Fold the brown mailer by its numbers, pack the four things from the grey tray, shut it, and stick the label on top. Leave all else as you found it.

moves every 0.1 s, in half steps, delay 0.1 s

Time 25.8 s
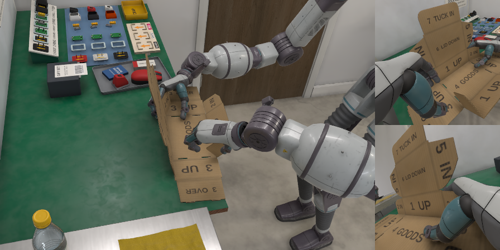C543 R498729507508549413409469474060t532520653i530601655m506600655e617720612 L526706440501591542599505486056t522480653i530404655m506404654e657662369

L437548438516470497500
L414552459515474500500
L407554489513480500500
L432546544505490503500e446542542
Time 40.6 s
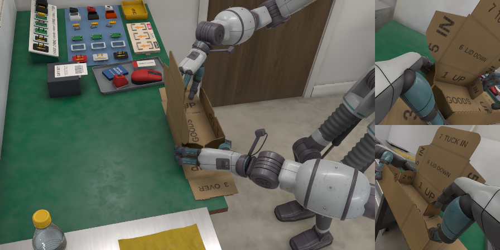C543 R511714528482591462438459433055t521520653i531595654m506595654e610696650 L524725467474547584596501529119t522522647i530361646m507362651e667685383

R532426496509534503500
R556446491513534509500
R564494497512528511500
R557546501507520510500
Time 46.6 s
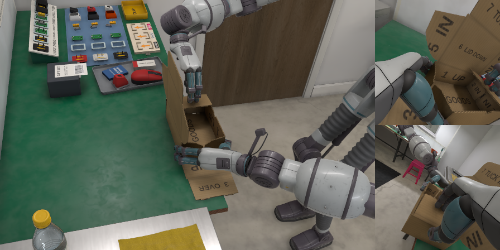C543 R513709512506597475521474406056t522520653i529597655m506597654e570679635 L524725467474547584596501529119t521521647i530360646m507361650e667685383

R501502502500500500500
Ri500500499 L500500500500500500500
Ri500499499
hold
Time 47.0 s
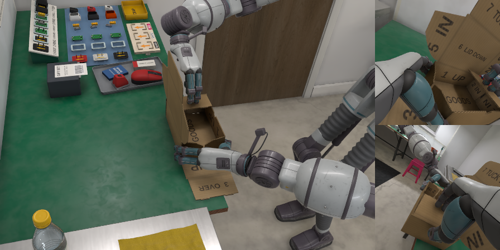C543 R513709512506597475521474406056t522520653i529597654m506597654e570679635 L524725467473547584596501530119t521521647i530360646m506362650e667685383

Ri500499500m500499500
hold
Lt500494502i500503501m500507502
Rm500498500 Lt501500500i500500501m500500501
Lt500501500i500499500m500499500
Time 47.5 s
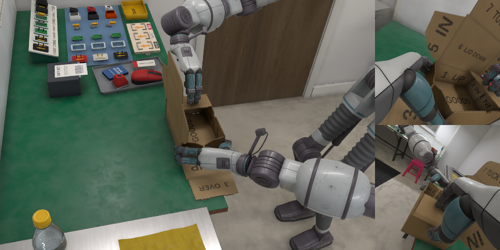C543 R514709512506597475521474406056t522520653i529596654m506597654e570679635 L524725467473547584596501530119t521522647i530359646m506361651e667685383

Lt500501499i500499499m500500499
Lt499501499m500500499
Li500500499m500500499
hold
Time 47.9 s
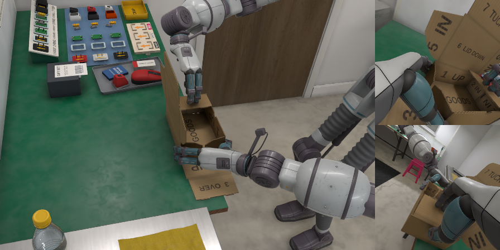C543 R513709513506597475521474406055t522520653i529596654m506596654e570679635 L524725467473547584596501530119t521524645i530357644m507359649e667685383

hold
R498510494504500501500
R496526487511498503500 Li500502501
R491538486516498504500
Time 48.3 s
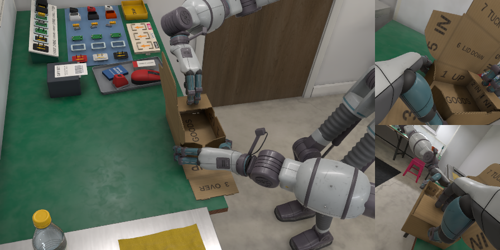C543 R513712511505598480522479405055t522520653i529596654m506594654e569679633 L524725467473547584595501530119t521525645i529356643m507359649e667685383

R489542493518498505500 Li501503501m499501499
R489544499518498505500m500501500 Lt500498500
R490544503516498504500
R491538511509498501500 L500500500m500501500
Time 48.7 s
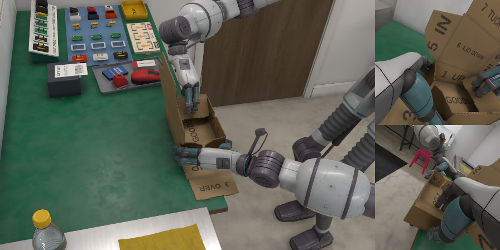C543 R511720511503599490524490403056t522520653i529596654m506596654e566679629 L524725467473547584595501530119t521524645i530357644m506359648e667685383

R489530526498498501500 Lt499498501m500501501
R488520529494500500500
L500500500
R497502505i501499500 Li500503502
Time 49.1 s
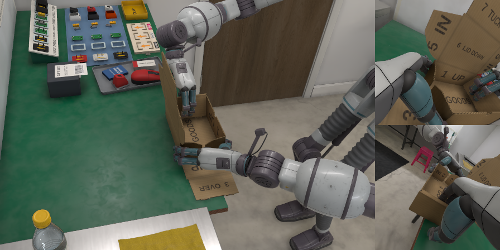C543 R509725516503599488525488404056t522520653i529596654m506596654e568680631 L524725467473547584595501530119t521524645i530357644m506359649e667685383

Lt499497501
Rm499499500
R500500500t500503500i500500501m500500501
Rt500505500i499500500
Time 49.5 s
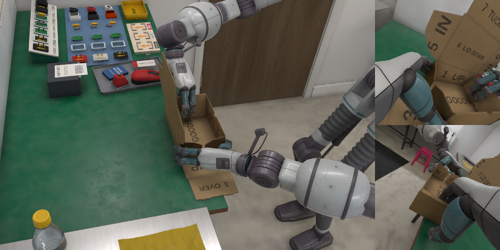C543 R509725516503599489525488404055t522521653i530597655m506597655e568680631 L524725467473547584595501530119t521524645i530357644m506359649e667685383

Rm501500500 Lt498497501m501501501
Rt500504500m500500499
Rt500503500 Li499504501
Rt500503500
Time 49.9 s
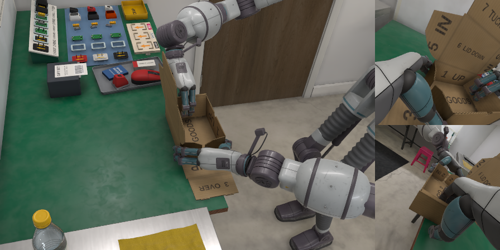C543 R509725516503599489525488404051t522526653i529597655m506598654e568680631 L524725467473547584595501530119t521524645i530358644m507359649e667685383

Rt500503500 Lm500502500
Rt500503500
Rt499503500
Rt499503500
Li500502501
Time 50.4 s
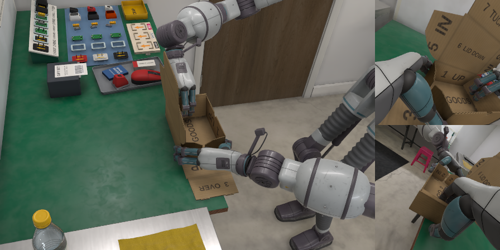C543 R509725516503599489525488404048t521529653i529597654m506598654e568680631 L524725467474547584596501530119t521523645i530359644m507359649e667685383

Rt500503500
Lm499501500
Rt500503500
Li499502501
Rt500502500
Rt500502500
Rt500502500 Li500502501
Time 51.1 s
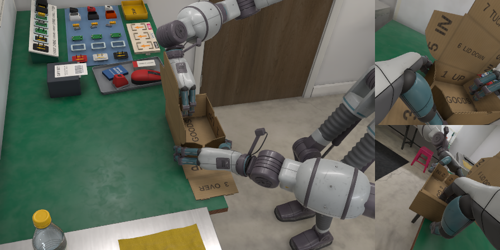C543 R509725516503599489525488404041t522536653i529597654m506598654e568680631 L524725467474547584596501530119t521523645i529358644m506359649e667685383

Rt500502500
Rt500502500
hold
Rt500502500 Lt498498501m500502501
hold
Rt500502500
hold
Rt499502500
hold
Rt500502500 Lt499497501m501501500
Rt500502500 Li500501501
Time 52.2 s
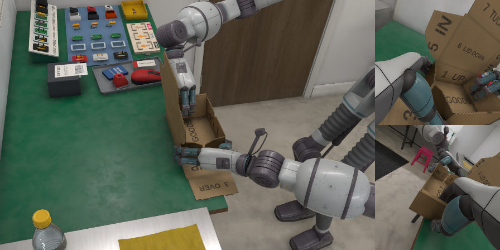C543 R509725516503599489525488404036t521541653i529597654m506598654e568680631 L524725467474547584596501530119t521524645i530357644m507359649e667685383

Rt500502500
Rt500502500
Rt500502500 Lt499497501
Rt500502500 Lm500501500
Rt500502500 Li500503501
Rt500502500
Rt500502500 Lm499502500
Lt499496501
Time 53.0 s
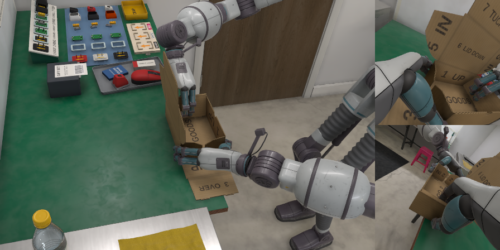C543 R509725516503599489525488404031t522546653i529597654m506598654e568680631 L524725467474547584596501530119t521523645i530358644m506359649e667685383

Rt500502500 Li499502500
Lm500501500
Rt499502500
hold
Rt500502500 Li500502501
Rt500501499i500498500
Rt502514494i500489499m500494499 Lt499498501
Rt503526489i500480497m500490498 Lm500502501
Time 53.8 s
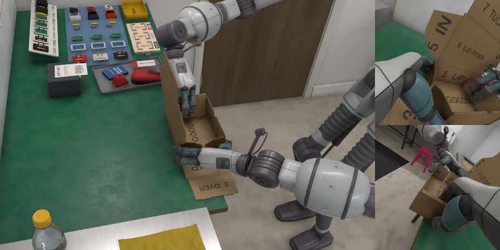C543 R509725516503599489525488404029t521548653i529597655m506598654e568680631 L524725467474547584596501529119t521523645i530358644m506359649e667685383

Rt504529486i500478495m500489497
Rt503525488i500483496m500492498
Rt503522489m500495499 Li501503502
Rt502520491
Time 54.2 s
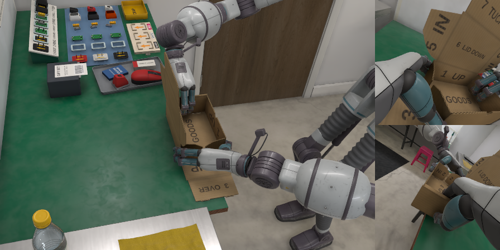C543 R509725516503599489524489404004t522560649i530583653m506585652e568680631 L524725466473547584595501530119t519524645i529357644m506359649e667684383

Ri500488497m500497500 Lt501497501
Rt503521491i500487497
Rt502516494i500490498m500498500 Lt502497501
R503500495504500501500t501511496i500493499m500499500 Li501504502
R503502495509500501500t500508497i500495499m500501500
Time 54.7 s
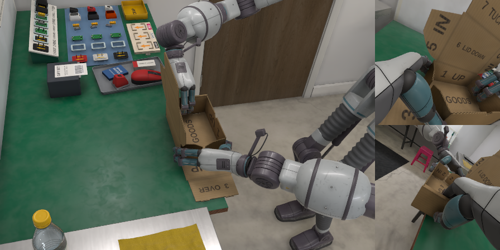C543 R509725517502600491524491403005t522560650i530584654m506586653e568680631 L524725466473547584595501530119t520523645i529357644m506359649e668685383

R502502493511498503500t500506498i500496499
R502502493511498503500t500504498i500497499m500501500 Lt502497501i501504502
R501500496509500503500t500506498m500500501
R501502496507500502500t500505498 Li501504502
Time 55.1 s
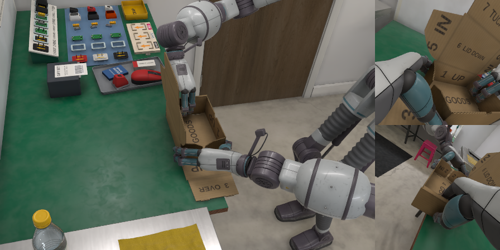C543 R509726516501600498525498403007t522558651i530584653m506587653e565678629 L524725466473547584595501530119t521523645i530357644m506359649e667685383

R501502496504500501500i500498500 Lt502498501
Rt500504499 Li501505502
hold
Lm501502500
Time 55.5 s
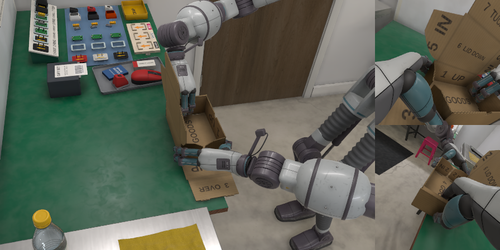C543 R509725516500600500525500403007t522558651i530584654m506586653e565678629 L524725466473547584595501530119t521523645i530358644m506359649e668685383

R501504497503500501500t500505499i500497500
R503504495507500502500 Lt501498501
R503504495511498503500t500506498i500497499m500499500 Li501503502
R503504495511498503500
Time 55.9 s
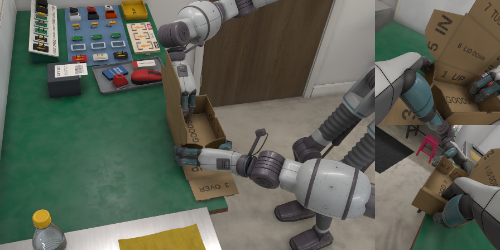C543 R509726516498600506525506403007t522558652i530584654m506586653e563677628 L524725466473547584595501530119t521523645i530358644m507360649e668685383

R502506493511500503500 Lm500501501
R502506493513500502500 Li500503501
R501504496511500503500 Lt500498501m499501501
Lm499502500
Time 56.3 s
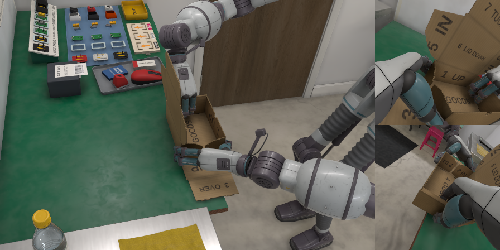C543 R509726516497599513524513404007t522557652i530583653m506585653e561676625 L524725466473547584595501530119t521524645i530358644m507359649e668685383

R501504497 Li500503501
Li500503501
hold
R501506497t501514495i500493499m500497500 Lt501501500i500499498m500498498
R501512497t503525489i499486496m500493498 Lt506506499i500493495m500492493
R501516497t503528486i499483495m500493497 L501498497499500498500t502508498i500491494m500491492
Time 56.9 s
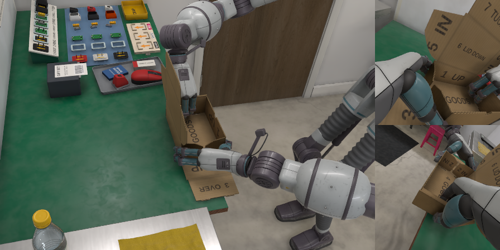C543 R509726516497599514524514404005t522558652i530583653m506584653e561676625 L524725466473547584595501530119t521525645i530357643m506359648e667685383

Rt503528486 L505496484494500495500t499507497i501491494m500493495
Rm501494498 L508494472492502496500t502506496m500498499
L509492468491502497500t499502498i500499500
L506492473493502498500t496499499i500502503m500501501
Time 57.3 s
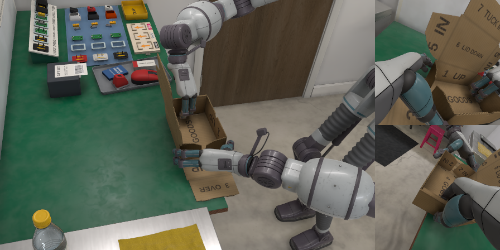C543 R509726516497599513524513404004t521559652i529582653m506584653e561676625 L526724462475552582596500529119t524534641i530347636m506351642e669681380

L504494484t498498500
Li500503503
Li500503503
hold
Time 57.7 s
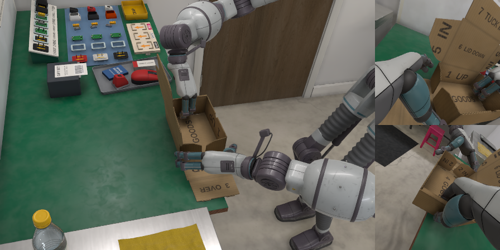C543 R509726516497599513524513404004t521559652i529582653m506584653e561676625 L527723460476553581596500528119t522532641i530351641m506352642e669679378

L504496492493502498500t500499500i500503502m500503503
L519482480480508496500t500496502i500505504m500506505
L532470469470512492500t500493504i500508506m500509507
L537466465468514491500t500490506i500510507m500511507
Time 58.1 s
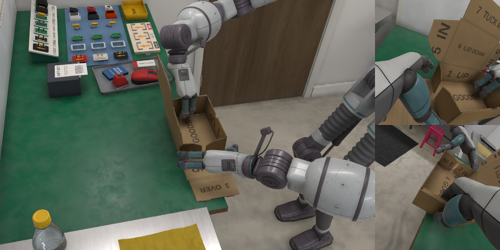C543 R509726516497599513524513404004t521559652i529582653m506584653e561676625 L531720456481563575597501524119t522529643i530356645m506357647e671673374

L537468470467516494500t500491506i500511507m500511507
L532468475468520497500i500511506m500512505
L530468482471522501500t500496502i500511505m500511503
L526466490473524506500t500494503i500512503m500511501
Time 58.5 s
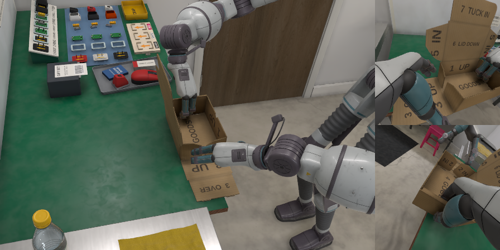C543 R509726516497599513524513404004t521559652i529582653m506584653e561676625 L539713450491580560599503510119t522519649i530369653m506372654e672661367

L524468497475526508500t500492503i500511501m500511500
L521470502478526509500t500490503i500509500m500511499
L518470505479526513500t500489502i500508500m500511500
L518472509479528515500i500509500m500511500
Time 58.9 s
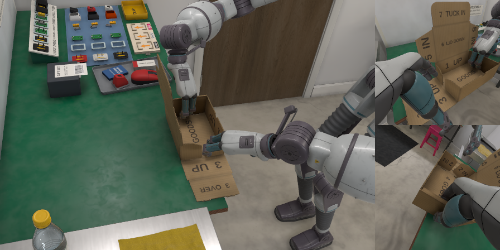C543 R509726516497599513524513404004t521559652i529582653m506584653e561676625 L545707449494589545599512490104t522508653i530383654m506386654e673654364

Rt504527487m500493498 L514472512481528514500t500492500i500510500m500511500
L512474517483528514500t500492500i500510500m500511500
L507478523484528515500t500490500i500510500m500511500
L503482530484528515500t500489500i500511500m500505500
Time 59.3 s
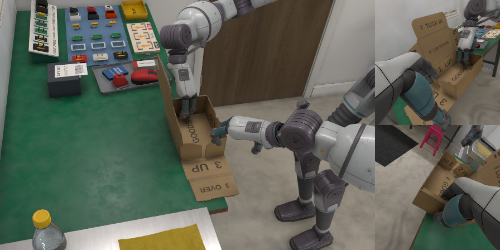C543 R509726516497599513524513404004t521559652i529582653m506584653e561676625 L548702452492593535593520470083t522499653i530394655m506398654e672650363

L495484539486530517500t500489500i500505500m500505500
L487490552490530516500t500489500i500505500e463514507
L481496560493530517500t500489500
L478498563493530519500t500494500i500506500m500502500
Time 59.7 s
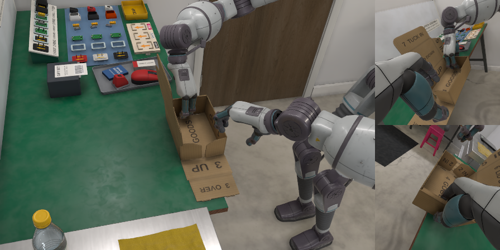C543 R509726516497599513524513404004t521559652i529582653m506584653e561676625 L546699463486595528579528446060t522484653i530403655m506404654e665653365

L476498566493532519500t500501500i500501500m499500500
L476498566495532516500t500499500
L474498566495530516500t500498500m500499500
L475500568496532516500
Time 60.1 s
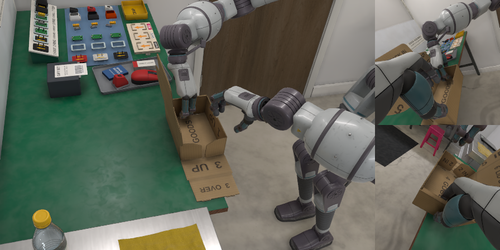C543 R509726516497599513524513404004t521559652i529582653m506584653e561676625 L541698476480594528562534429058t522483653i530405655m505404654e653661370

L473504569500534515500t500498500
L469512568505534509500
L464522568508534504500
L463530564512534498500
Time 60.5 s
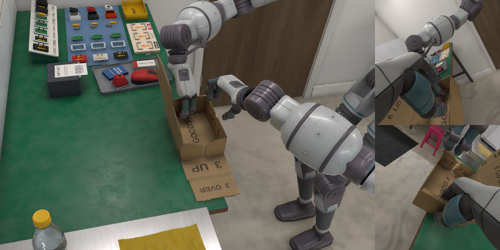C543 R509726516496599513524513404004t521559652i529582653m506584653e561676625 L535700493480591535536540416056t522480653i530404655m506404654e638669379

L462532560515532495500
L460528560515532495500
Rm500492497 L466532552513528496500e438538563
L478544532507516496500
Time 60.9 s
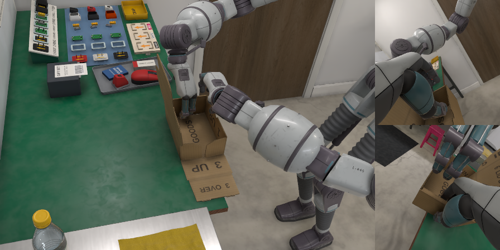C543 R509726516497599513524513404004t521559652i529582653m506584653e561676625 L528706507493587549517549415056t522480653i530404655m506404654e624679393

L490548509503506497500
L497538499
L500528494
L501526496
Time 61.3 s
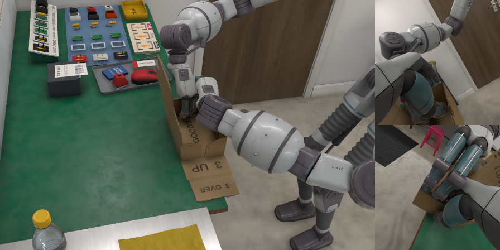C543 R509726516497599513524513404004t521559652i529582653m506583653e561676625 L527713508495586550515550415056t522480653i530404655m506404654e623683397

L501530496
L498536494i500503500m500503500
L496538495i500505500
L497534497495500497500m499507501
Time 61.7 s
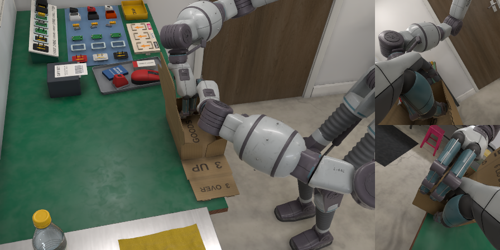C543 R509726516496599513524513404004t521559652i529582653m505583653e561676625 L527715507494585552515552416061t522480653i530399654m507399654e625684398

L495532497i499508500m499509501
Li499510500m499510501
Li499511500m499512501
Li499512500m499513500
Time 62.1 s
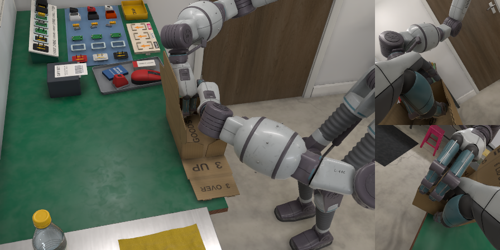C543 R509726516496599513524513404004t521559652i529582653m505583652e561676625 L528715507494584553513554417061t522480653i531399655m506398655e625685398

Li499512500m499514500
Li499513499m499514499
Lm499515499
L493512498490496495500i499513499m499515499
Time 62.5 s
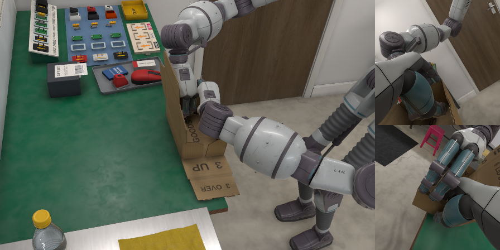C543 R509726516496599513524513404004t521559652i529582653m505583652e561676625 L528715508494584554513554417059t522480653i530401655m506400655e625685398

L492482500490494495500m499516499e486472481
L494478500492490496500i499512499
L503492495495484497500
L506508494497486499500i500496500m500505498
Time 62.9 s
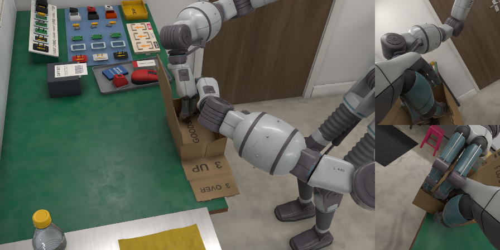C543 R509727516497599513525513404004t521559652i529582653m506583653e561676625 L527712508493586551518551416047t522480653i529414654m505411655e625682395

L504520492i501491500m501503498
L500530492497498499500i501491500m501503498
L498536492m501504499
L498542492m500505500
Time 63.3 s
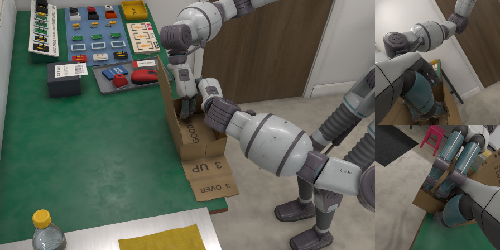C543 R509726516496599513524513404004t521559652i529582653m505584653e561676625 L527713507489585551521552417055t522480653i530405654m506404653e628683394

L498548492
L499548496
L497544499i499502501m500513500
Lm500515500
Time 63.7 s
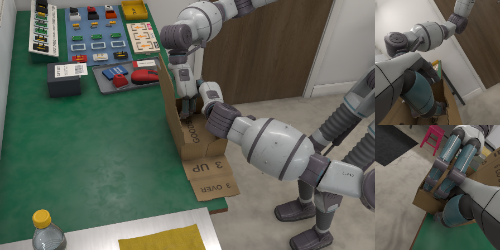C543 R509726516496599513524514404004t521559652i529582653m505584653e561676625 L528715506488584553520555419060t522480653i530401654m506397654e630685395

Lm500517500
Li499505500m499519499
Rt504520491i501488497m501493497 Li499506500m499521499
Rt504515494i501491498m501495498 L494538500m499523497
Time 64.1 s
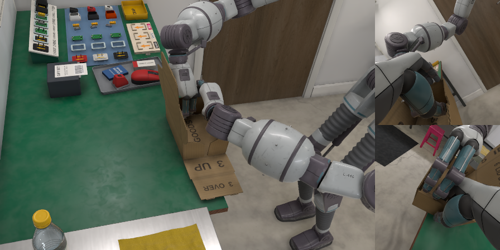C543 R509726516496599513524513404004t521559652i529582653m505584653e561676625 L528715506488583554520555419061t522480653i531401655m506397656e630686395

R498518501t503512495i500493499m500496498 Li499506499m500523496
R498518501t503510497i500495500m500496499 Li499506499m500524496
R498518501t502508497i500496499m500497499 Lm500525495
Rt502508497i500496499 Li498506499m500526495
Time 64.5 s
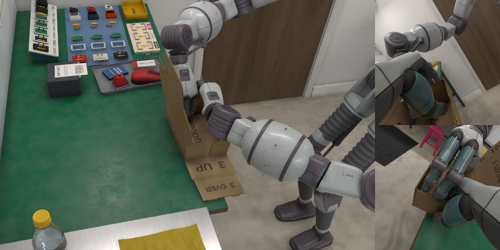C543 R509727516496599513524513404005t521558652i530583654m506584652e561677625 L528715506489583554520555419059t522480653i530403654m506398655e630686396

Ri500497499 Li498506500m500527495
Rt502507498m500498500 Lm500528495
Ri500498500 Li499506500m501528494
Rt504516493i500491498m500495499 L491526497489498491500m501528494
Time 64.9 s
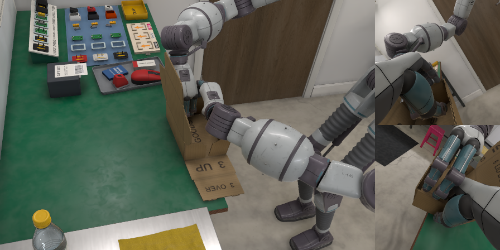C543 R510727516496599513524514404006t521558652i530583653m506585652e561677625 L528715507489583554519555419058t522480653i530404655m505399656e630686396

Rt505527487i500484495m500491497 L489504499489500491500m501529493e476474491
Ri500483495 L492478500487502493500
Rm500490497 L497456499i499500500m501525492
Ri499482495 L512446477489492497500i500496500
